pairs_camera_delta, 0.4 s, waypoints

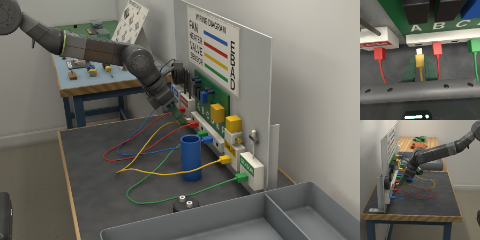R 1 -6 1369, 53 71 47, 30 36 -88, 17. Base. Camera 1470, -5 -92 -39

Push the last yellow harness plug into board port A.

position x=+17 y=-3 z=+5 rotation rx=+0.4 ry=+0.3 rz=-0.7 grip=-17 | base forward=+0 left=+0 turn_left=+0.0
